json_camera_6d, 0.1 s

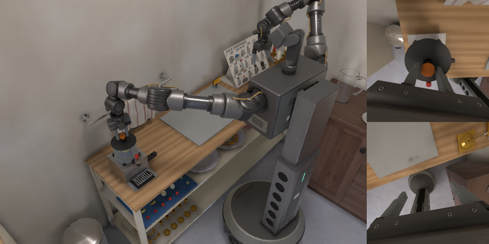R 455 -371 1778, 4 75 66, 79 -43 44, 110. L -318 70 1574, 4 75 66, 88 -34 34, 41. Base. Camera 2094, -4 -75 -66
{"right": {"position": [0.455, -0.371, 1.778], "rotation": [-0.610, -0.509, 0.608, 0.792, -0.427, 0.437], "gripper": 0.110}, "left": {"position": [-0.318, 0.070, 1.574], "rotation": [-0.477, -0.570, 0.669, 0.878, -0.341, 0.335], "gripper": 0.041}, "base": [0.000, 0.000, 0.000]}

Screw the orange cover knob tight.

{"right": {"position": [0.455, -0.371, 1.778], "rotation": [-0.610, -0.509, 0.608, 0.792, -0.427, 0.437], "gripper": 0.110}, "left": {"position": [-0.318, 0.070, 1.574], "rotation": [-0.828, -0.348, 0.439, 0.559, -0.566, 0.606], "gripper": 0.041}, "base": [0.000, 0.000, 0.000]}
